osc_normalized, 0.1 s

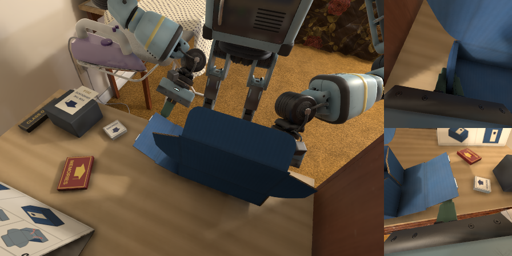R 445 -172 54, 74 -22 -63, -6 -96 26, 0. L 543 169 48, 60 -2 -80, -3 -100 0, 9. Base. Camera 838 43 565, -60 -17 -78, -33 94 4

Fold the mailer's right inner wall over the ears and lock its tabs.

[0.001, 0.046, 0.068, 0.055, -0.001, 0.000, 1.00, -0.001, -0.006, -0.045, 0.034, -0.009, 0.001, 1.00, 0.000, 0.000, 0.000]
